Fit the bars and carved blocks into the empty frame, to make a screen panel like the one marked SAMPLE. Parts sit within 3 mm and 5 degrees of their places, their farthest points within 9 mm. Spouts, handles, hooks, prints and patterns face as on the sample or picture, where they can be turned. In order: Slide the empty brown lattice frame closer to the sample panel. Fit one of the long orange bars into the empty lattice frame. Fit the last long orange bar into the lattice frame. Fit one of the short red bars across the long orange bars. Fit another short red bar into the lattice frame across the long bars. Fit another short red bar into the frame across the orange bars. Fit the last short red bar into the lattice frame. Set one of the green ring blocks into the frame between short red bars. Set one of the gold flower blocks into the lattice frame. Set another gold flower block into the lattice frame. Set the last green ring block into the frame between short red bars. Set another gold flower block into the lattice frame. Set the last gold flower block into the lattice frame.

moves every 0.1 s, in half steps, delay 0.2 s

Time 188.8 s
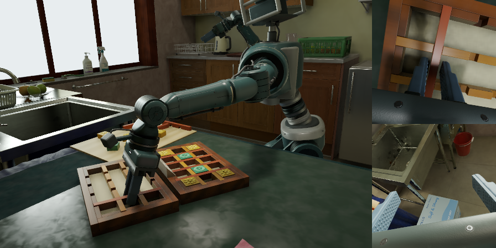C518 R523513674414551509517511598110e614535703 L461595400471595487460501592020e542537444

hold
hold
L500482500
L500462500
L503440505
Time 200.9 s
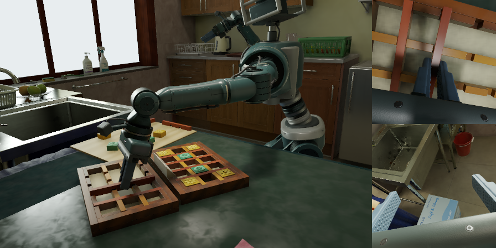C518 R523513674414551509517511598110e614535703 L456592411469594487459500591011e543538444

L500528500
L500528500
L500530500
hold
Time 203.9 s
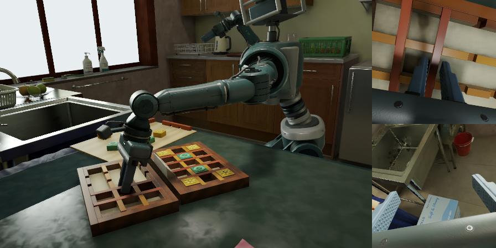C518 R523513674414551509517511598110e614535704 L456593411471595487459500591020e542538444

L495462571498496501500
L492486595498494501500
L491500606501494502500
L492502608501494502500
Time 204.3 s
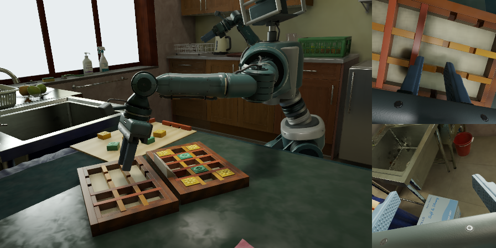C518 R523513674414551509517511598110e614535703 L455583423471595485458501591032e545537444

L492502608500494500500
L492502608502494499500
L492500608502494499500
L490500609500494500500
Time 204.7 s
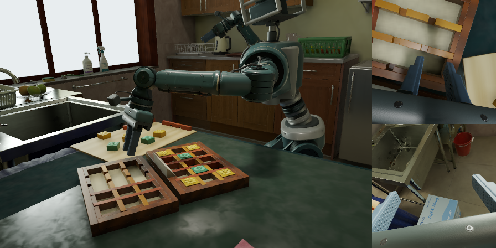C518 R523513674414551509517511598110e614535703 L454583447471594484453501588032e545537444

L490502609500494500500
Re499500498 L492502608501494502500e452506521
L492500608501494502500e447506523
L492498608500494500500e439506530
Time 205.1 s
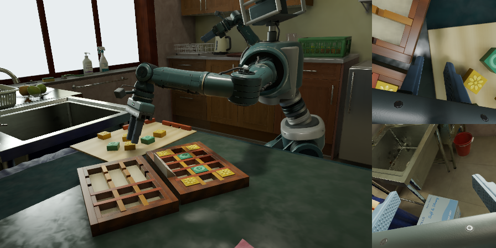C518 R523513674414551509517511598110e614535703 L452583470471594483449501586032e537540446

Re504498498 L491502606500494500500e435510536
L491500606500494500500e436506542
L492502608500494500500
L490500609500494500500
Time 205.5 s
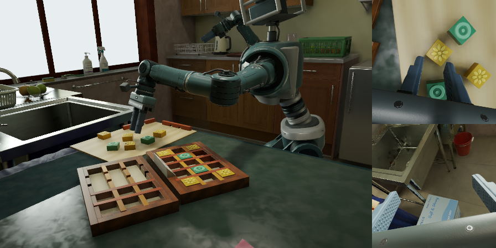C518 R523513674414551510517511598110e614535704 L451583494471594481445500584032e524541453

L492502608500494500500
L494500607501494502500
L492500608501496502500
L492500608500496500500
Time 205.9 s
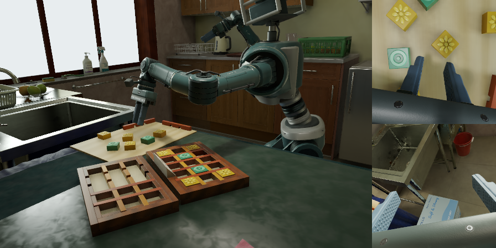C518 R523513674414551509517511598110e614535703 L450583520472594479441500581032e506543470

L492500608500494500500
L493500605500494500500
L492504599500494500500e464490586
Re500500500 L493506592e473478577
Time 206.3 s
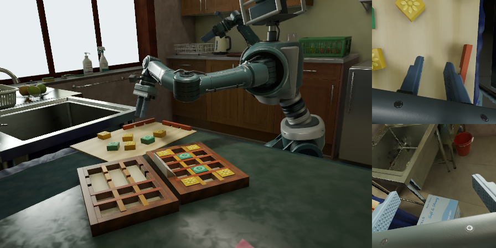C518 R523513674414551510517511598110e614535703 L448583541473594478438500579032e498544484

L496512564501498502500e484488554
L500518536501498502500e492500530
L498516514
L498506505
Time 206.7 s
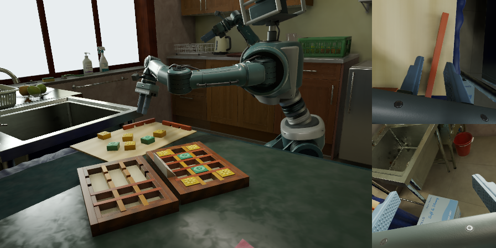C518 R523513674414551509517511598110e614535703 L448585558473593477436500577032e492541501

hold
hold
L494512492502500499492
L487526486
L487534486
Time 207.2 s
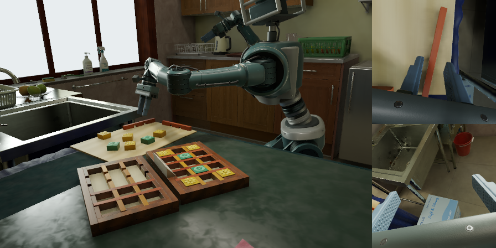C518 R523513674414551509517511598110e614535703 L447587559473593477436500577032e492542502

L491536491
L496532495
L499528498
L500516500
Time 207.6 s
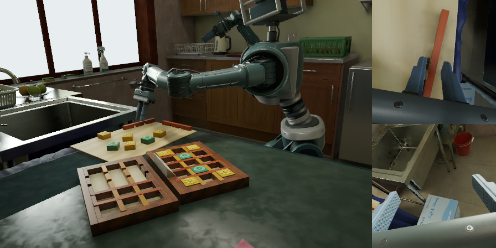C518 R523513674414551509517511598110e614535703 L445593557473594478436500577024e492545501

hold
hold
L500500500500500500476
hold
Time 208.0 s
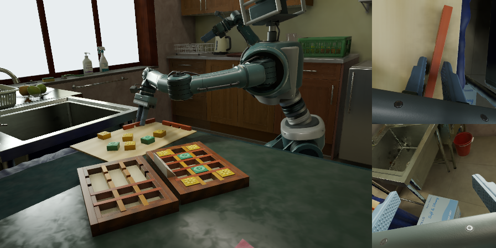C518 R523513674414551509517511598110e614535703 L445597556473594478436500577024e492547501

hold
hold
hold
hold
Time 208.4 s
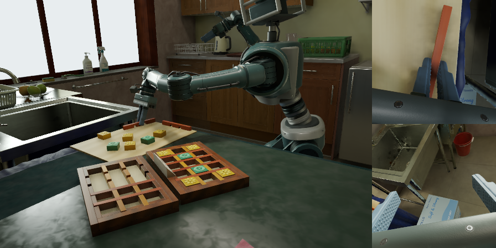C518 R523513674414551509517511598110e614535703 L445597556473594478436500577011e492547501

L500480500
L500460500
L500436500
L501424493
L503430465500502500500
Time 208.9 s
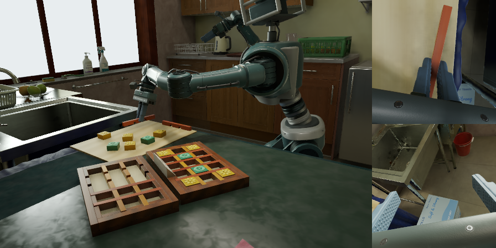C518 R523513674414551509517511598110e614535703 L445589556473594478436500577011e492543501

L505450433499504498500
L504474407499504498500
L505492395500506500500
L506500393502506499500
